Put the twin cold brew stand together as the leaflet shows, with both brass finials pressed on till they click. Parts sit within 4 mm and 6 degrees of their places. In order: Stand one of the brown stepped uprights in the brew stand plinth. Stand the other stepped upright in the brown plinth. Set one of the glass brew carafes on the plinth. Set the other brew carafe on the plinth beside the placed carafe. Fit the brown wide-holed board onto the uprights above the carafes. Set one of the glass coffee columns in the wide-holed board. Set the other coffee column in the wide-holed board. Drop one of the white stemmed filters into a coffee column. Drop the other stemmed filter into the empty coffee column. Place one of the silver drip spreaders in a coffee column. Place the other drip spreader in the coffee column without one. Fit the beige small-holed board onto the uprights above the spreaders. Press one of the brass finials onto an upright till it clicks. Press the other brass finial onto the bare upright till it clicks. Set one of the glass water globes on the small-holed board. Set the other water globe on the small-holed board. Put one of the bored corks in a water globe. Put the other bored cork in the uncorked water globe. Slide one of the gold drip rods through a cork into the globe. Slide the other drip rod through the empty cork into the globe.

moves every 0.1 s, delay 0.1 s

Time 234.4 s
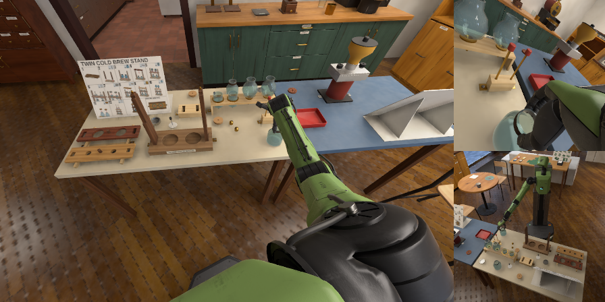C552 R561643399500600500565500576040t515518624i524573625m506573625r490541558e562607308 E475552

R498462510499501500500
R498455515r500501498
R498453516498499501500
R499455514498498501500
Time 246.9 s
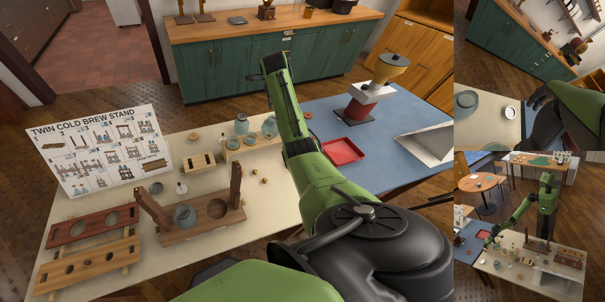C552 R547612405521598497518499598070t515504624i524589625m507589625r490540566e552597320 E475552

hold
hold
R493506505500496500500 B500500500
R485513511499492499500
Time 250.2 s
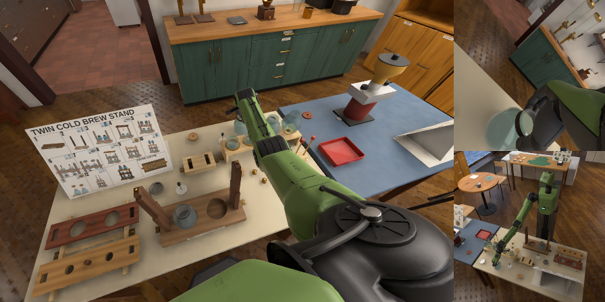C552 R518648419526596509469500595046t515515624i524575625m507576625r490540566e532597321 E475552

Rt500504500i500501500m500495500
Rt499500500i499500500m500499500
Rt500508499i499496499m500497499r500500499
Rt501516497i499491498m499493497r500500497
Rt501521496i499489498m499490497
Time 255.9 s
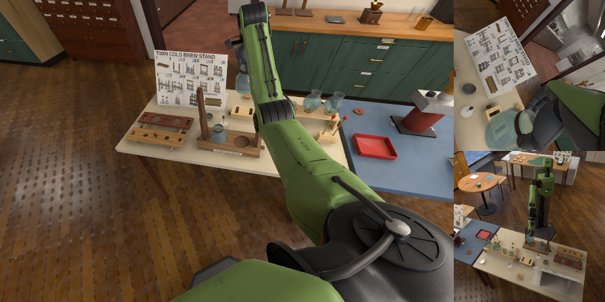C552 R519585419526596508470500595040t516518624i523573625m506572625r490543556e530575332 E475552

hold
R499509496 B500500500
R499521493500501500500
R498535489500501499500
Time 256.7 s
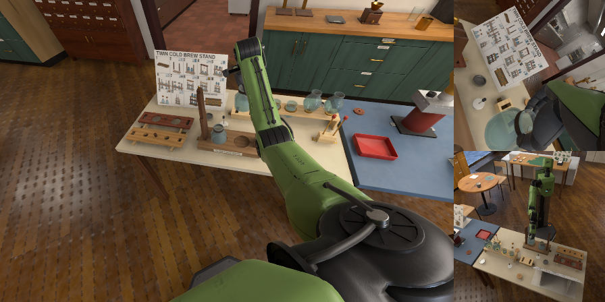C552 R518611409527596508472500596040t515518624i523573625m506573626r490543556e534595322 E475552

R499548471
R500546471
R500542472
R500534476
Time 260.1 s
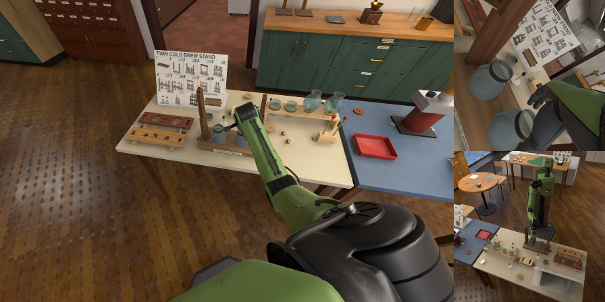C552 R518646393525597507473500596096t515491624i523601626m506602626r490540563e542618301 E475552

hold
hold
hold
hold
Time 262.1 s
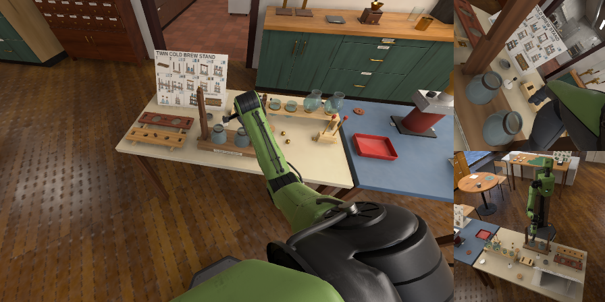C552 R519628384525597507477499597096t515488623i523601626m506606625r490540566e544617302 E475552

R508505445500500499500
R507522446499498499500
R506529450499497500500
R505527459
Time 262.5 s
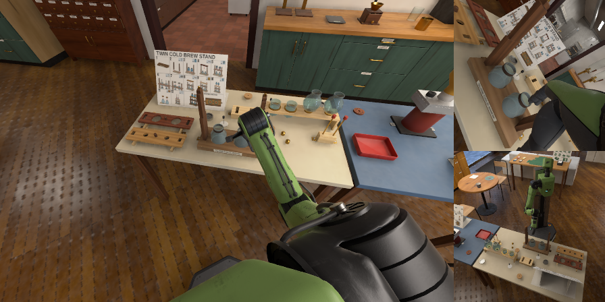C552 R522633362525596508475499597096t515488623i523601626m506606625r490540566e554626285 E475552

R503521470499498501500
R501512482
R500506492
R500502498499500500500
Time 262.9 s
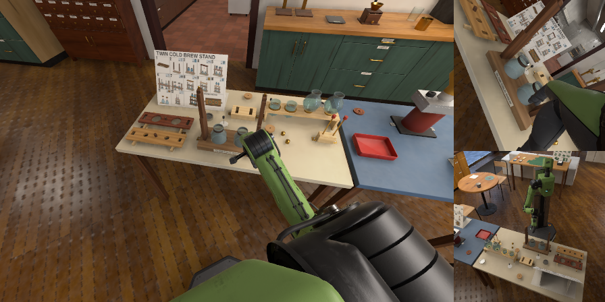C552 R523639353525597508473499596096t515488623i523601626m506606625r490540566e558628276 E475552

hold
hold
hold
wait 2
B500500507
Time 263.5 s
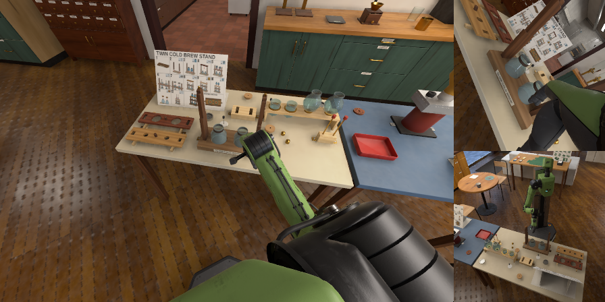C552 R523640353525597507473500596096t515488623i523601626m506606625r490540566e558628276 E475552

B500500522
R499500500 B500500540
R498500501 B500500554
B500500564
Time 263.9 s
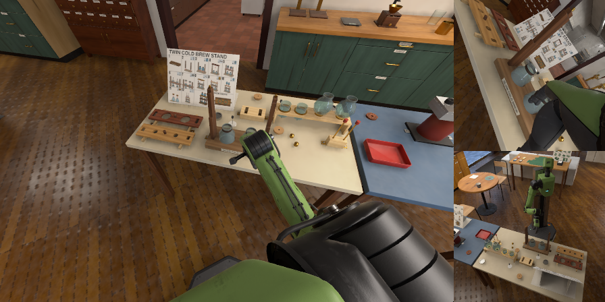C552 R523640353524597507473500596096t515488623i523601626m506606625r490540566e558628276 E475552

R499499500 B500500569
B500500567
B500500559
B500500546
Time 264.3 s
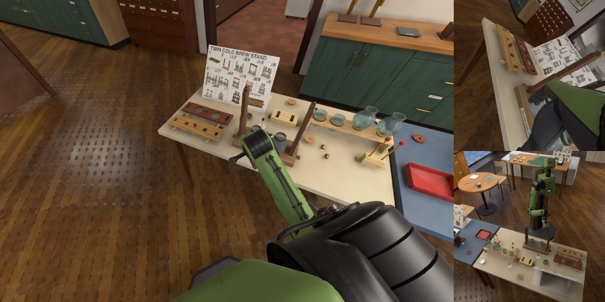C552 R523639353525597507473500596096t515488623i523601626m506606625r490540566e559628275 E475552

B500500529
R501500500 B501500513
B508500506
R501501500 B520500510
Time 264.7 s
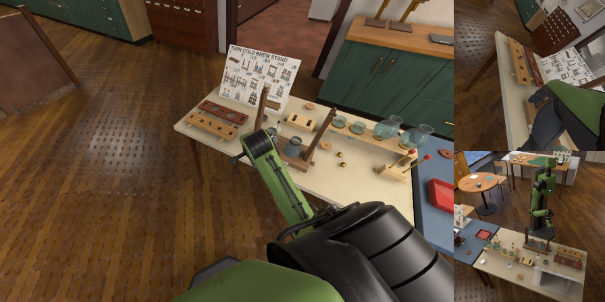C552 R523639354525597507473500596096t515488623i523602626m506606625r490540566e557628277 E475552

B534501519
R498502503 B546501528
B556502532
B562502535
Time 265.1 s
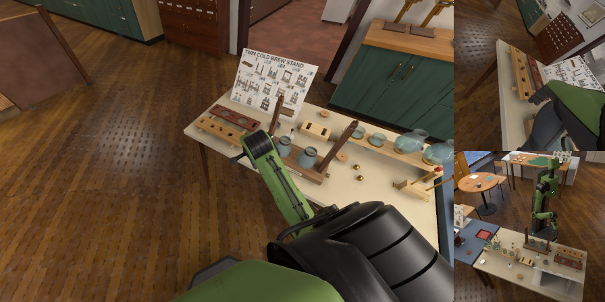C552 R523640353525597507473500596096t515488623i523602626m506606625r490540566e558628276 E475552

B564502537
R499500500 B563502537
B560502535
B554502531
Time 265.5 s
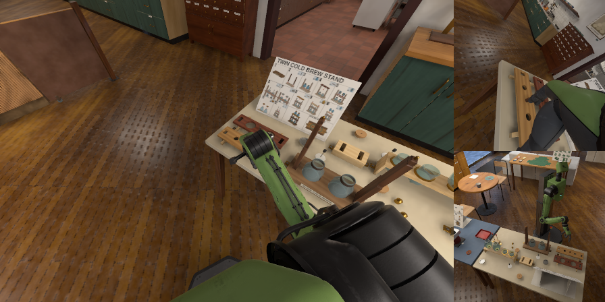C552 R523640353525597507473500596096t515488623i523602626m506606625r490540566e560628272 E475552

B544501525
B531501517
R502498497 B518500509
R502498497
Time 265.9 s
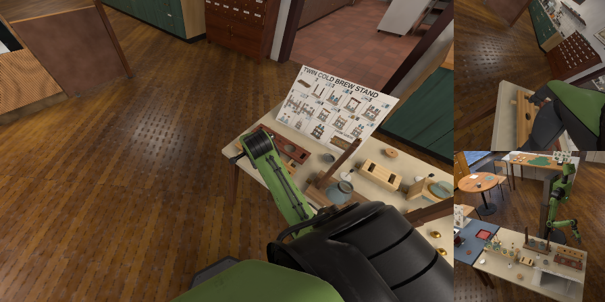C552 R523640353525597507473500596096t515488623i523602626m506606625r490540566e558628275 E475552

hold
hold
hold
hold
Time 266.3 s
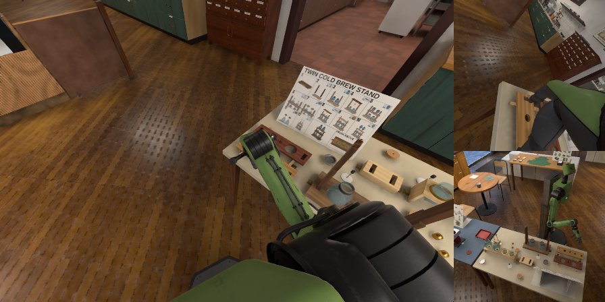C552 R523640353525597507473500596096t515488623i523602626m506606625r490540566e558628276 E475552

hold
hold
hold
hold
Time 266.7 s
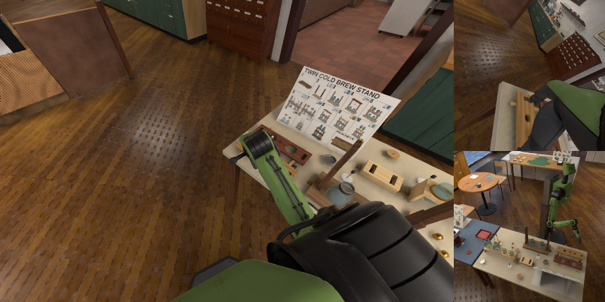C552 R523640353525597507473500596096t515488623i523602625m506606625r490540566e558628276 E475552

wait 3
R504503507499504501500
R509506515499509502500
R515509523499515504500
R520511528499519505500
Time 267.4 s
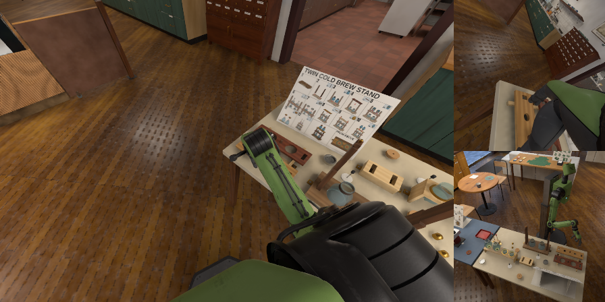C552 R526641357523597504482500598096t515488623i523602625m506606625r490540566e559626280 E475552

R525510532499521505500
R528510532500523505500
R531509531501523505500
R532508530501523505500
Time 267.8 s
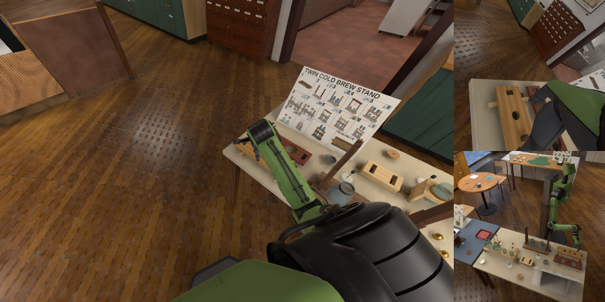C552 R535646370516599496514502599096t515488623i523602625m506606625r490540566e562622289 E475552

R534506528502523504500
R536505527503523504500
R538505525504523504500
R539505523504523504500
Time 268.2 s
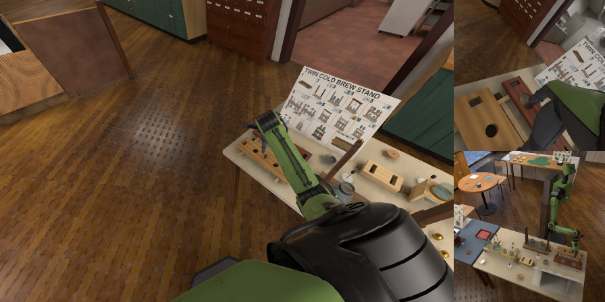C552 R549649382507600495546501589096t515488623i523602625m506606625r490540566e564616296 E475552

R538506519504521504500
R535506516504519503500
R528508511503513502500
R519509506502508501500
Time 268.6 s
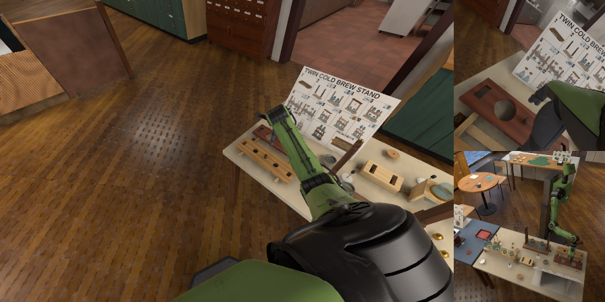C552 R564652390501600499570501572096t515488623i523602625m506606625r490540566e566611301 E475552

R510507502
R504501500501501500500
hold
hold
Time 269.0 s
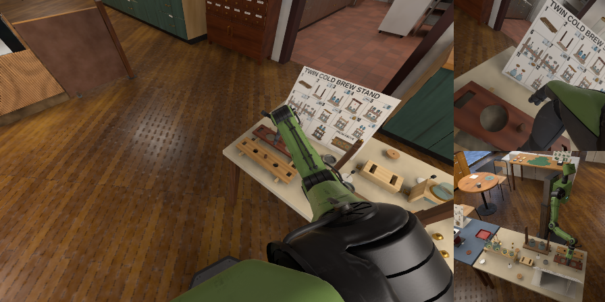C552 R567654391500600500573500568096t515488623i523603625m506606625r490540566e567611301 E475552

hold
hold
hold
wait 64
R500508500500498500500
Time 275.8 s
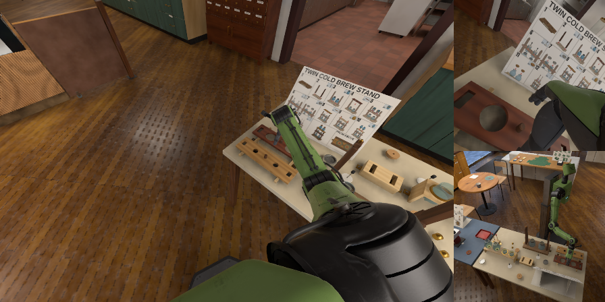C552 R567654391500600500573500568096t515488623i523604625m506606625r490540566e567611301 E475552

R500516500500496500500
R499521500500495500500
R499520500500495500500
R499517500500496500500
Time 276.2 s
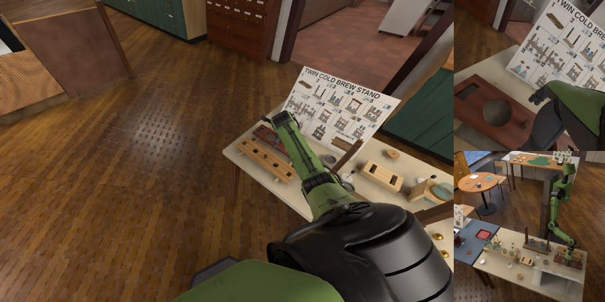C552 R567662391500600500568500573096t515488623i523604625m506606625r490540566e566612300 E475552

R500513500501497500500
R500507500501498500500
hold
hold
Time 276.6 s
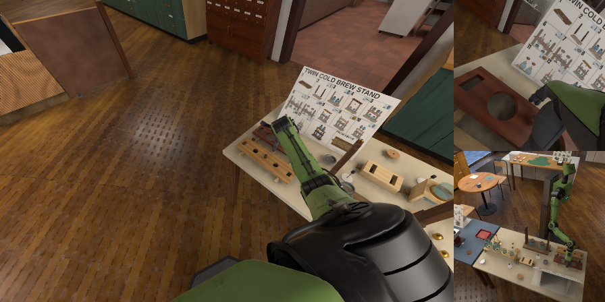C552 R567665391500600500566500575096t515488623i523604625m506606625r490540566e566613299 E475552

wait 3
Rt503515502i498502499m498486500
Ri498501499
Rt502512501i499502499
Rm499496500
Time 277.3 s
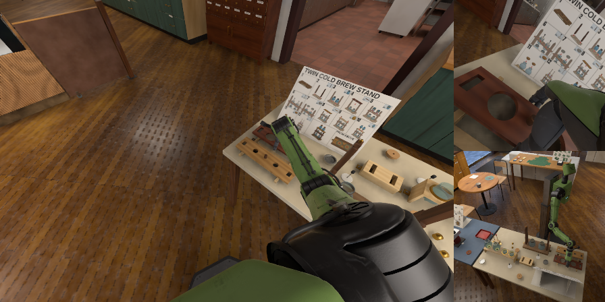C552 R567665391500600500566500575084t518500624i521601626m504595625r490540566e566613299 E475552

Rt501507500m499494500
Rt501509500m499491500
Rt501511500m500488500
Rt500512500m500486500
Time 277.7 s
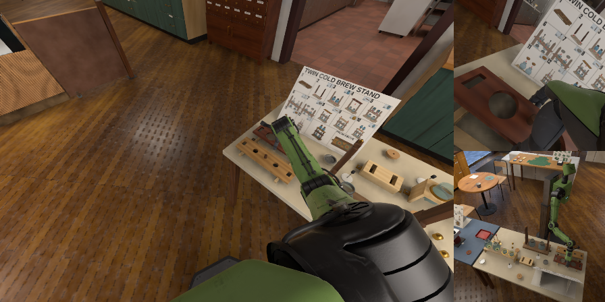C552 R567665391500600500566500575082t519501624i521602626m503594625r490540566e566613299 E475552

Rt499514500m501484499
Rt498515501m502483499
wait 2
R499494500500502500500
R499488500500503500500
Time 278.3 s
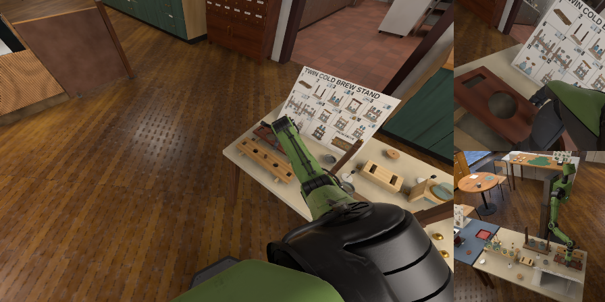C552 R567665391500600500566500575082t519500624i521602626m504593626r490540566e566613299 E475552

R499484501500503500500
R500484500500503500500
R500489500
R500495500500501500500
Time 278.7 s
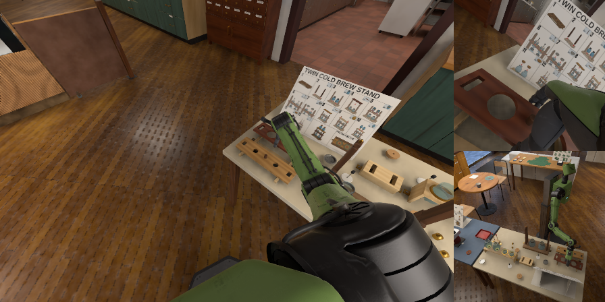C552 R567659391500600501570500571082t519500624i521602626m504593626r490540566e567612300 E475552

hold
hold
R495489503
R489477507500499500500
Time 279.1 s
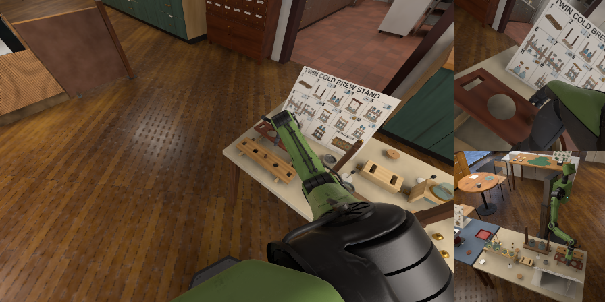C552 R567659391500600500570500571082t519500624i521602625m504593626r490540566e567612301 E475552

R480464514499497501500
R473457518499494501500
R469451519499491501500
R468449518499490501500
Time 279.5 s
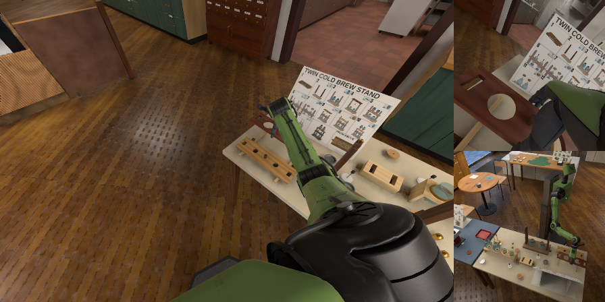C552 R558643397499600500566501575083t519500624i521602625m504593626r490540566e560607309 E475552

R468447517500489501500
R468446515500488501500
R469445513500488501500
R471445511500488500500
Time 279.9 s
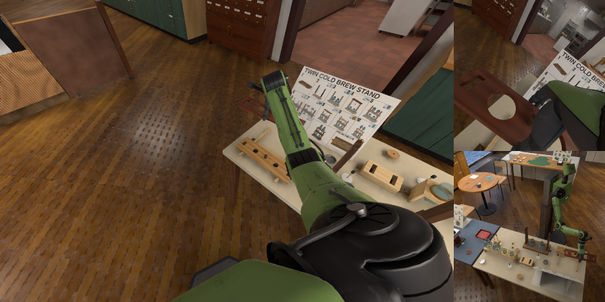C552 R545621404498600499552502585083t519500624i521602625m504593626r490540566e551599318 E475552

R472444508501487500500
R473443506502486499500
R475445504502487499500
R479449502502488499500
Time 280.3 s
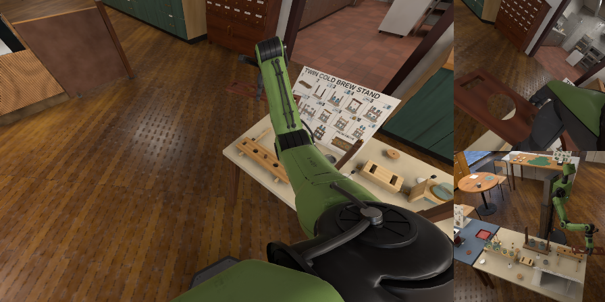C552 R533595407499600500533500594083t519500624i521602625m504593626r490540566e543589326 E475552

R483459500501491499500
R489471499501494500500
R494486499501497500500
R498495500
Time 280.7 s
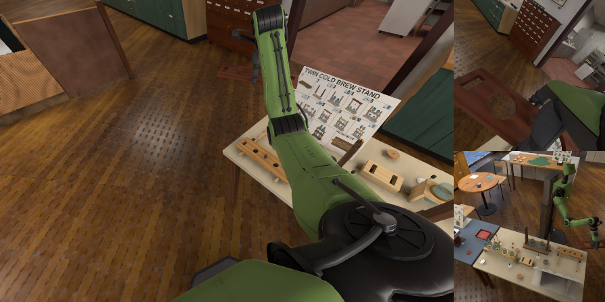C552 R528583407499600502524499597083t519500624i521602625m504593626r490540566e539582329 E475552

hold
hold
hold
B494500495
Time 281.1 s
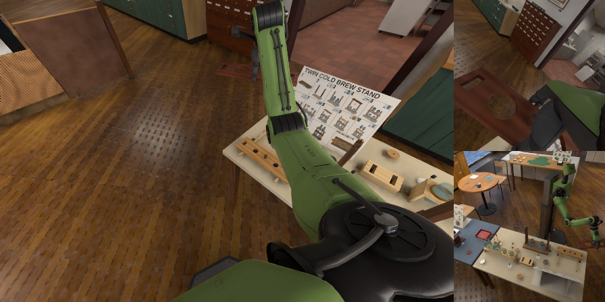C552 R528582407499600502523498597083t519500624i521602625m504593626r490540566e539582329 E475552

B483500486
B471501475
R503496495 B460501464
R504496496 B450502456
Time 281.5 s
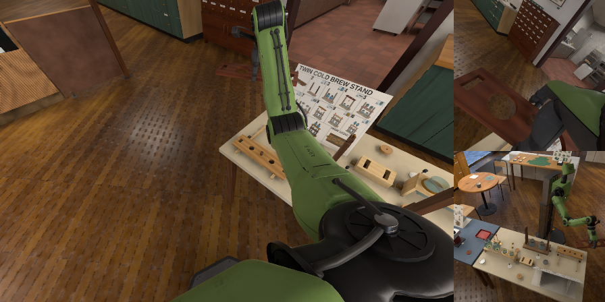C552 R528583407500600502523498597083t519500624i522602625m504593626r490540566e542582326 E475552

R501498498500500500500 B442503450
B436504446
B433504445
B433504445
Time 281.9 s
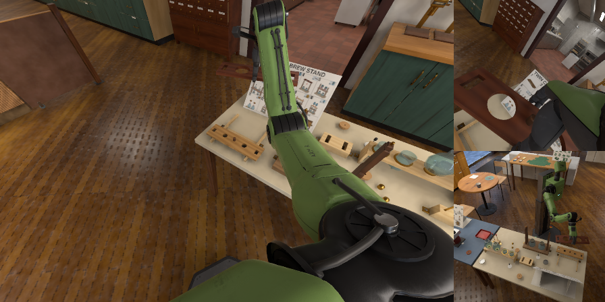C552 R528583407500600502523499597083t519500624i522602625m504593626r490540566e543582325 E475552

B435504447
B438503451
B445503457
B454502463
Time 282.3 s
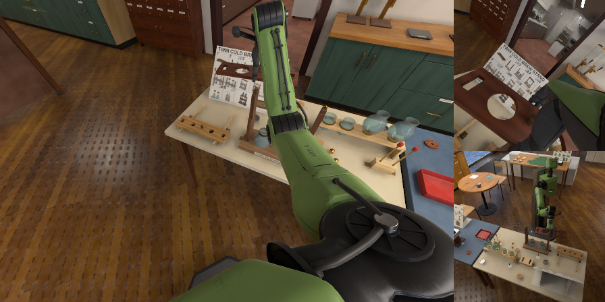C552 R528582407499600502523498597083t519500624i522603625m504593626r490540566e539582330 E475552

B464502471
R498501502 B475501482
B487501492
R497501502
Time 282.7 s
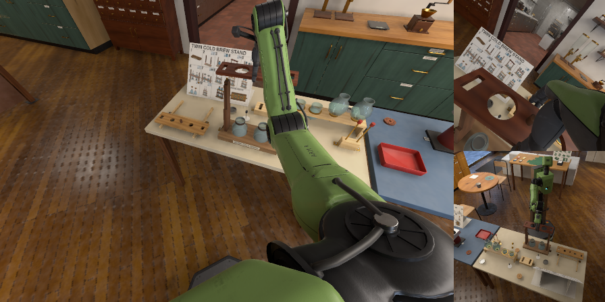C552 R528582408499600502523498597083t519500624i522603625m504593626r490540566e539582330 E475552

hold
hold
hold
hold
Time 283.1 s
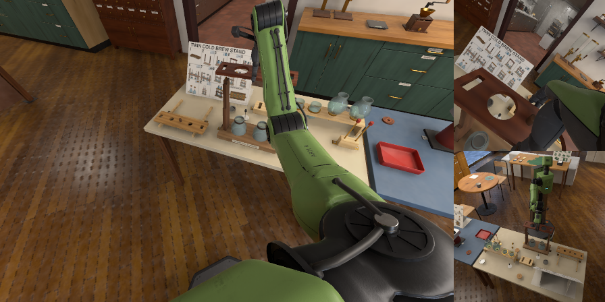C552 R528582407499600502523499597083t519500624i522603625m504593626r490540566e539582329 E475552

hold
hold
hold
hold
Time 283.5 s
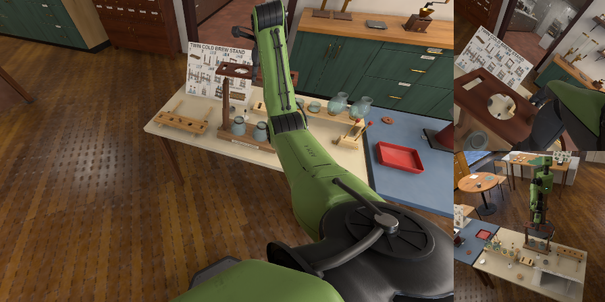C552 R528582407499600502523498597083t519500624i522603625m504593626r490540566e539582329 E475552

R502505499500501500500
R503512499500502500500
R502515499500502500500
R501513500
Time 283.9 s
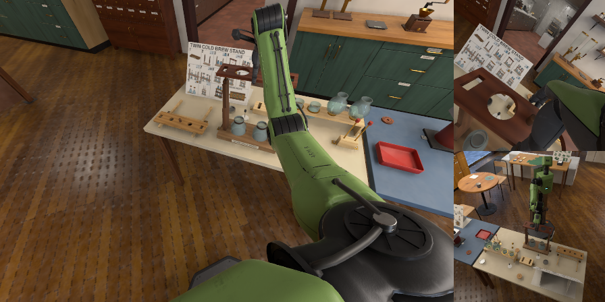C552 R528586407499600502525499597083t519500624i522603625m504593626r490540566e540585328 E475552

R500508499500501500500
R500502499
hold
hold
